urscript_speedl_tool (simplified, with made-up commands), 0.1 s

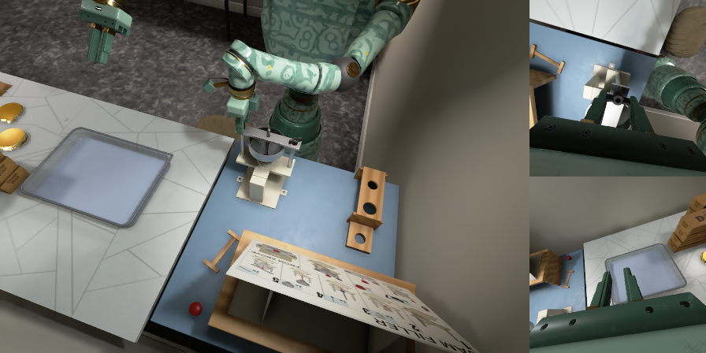R -402 440 611, -29 65 -71, -92 1 38, 22. L -34 597 545, 0 100 -1, 28 1 96, 39. Base. Camera 875, 4 85 52, 100 -5 0

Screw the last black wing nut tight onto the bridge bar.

right: speedl(in_tool([0.000, 0.000, 0.000, 0.00, 0.00, 0.00]), a=5)
right: rq_move(204)
left: speedl(in_tool([0.000, 0.000, 0.000, 0.00, 0.00, 0.00]), a=5)
left: rq_move(188)
set_base([0.000, 0.000, 0.00])
